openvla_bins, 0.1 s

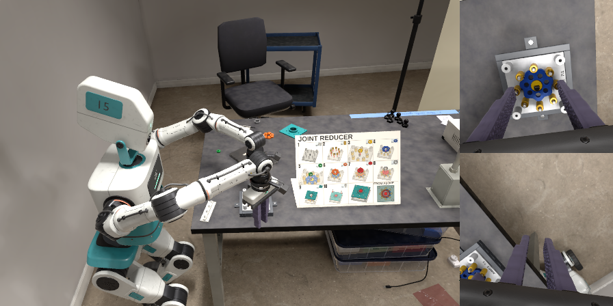R 110 241 1158, 6 81 58, -71 44 -55, 25. L 108 166 1358, 6 81 58, -2 58 -81, 71. Base. Camera 990, -6 -82 -57

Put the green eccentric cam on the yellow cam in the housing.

128 128 128 128 128 128 49 125 121 132 128 136 134 141 128 128 128
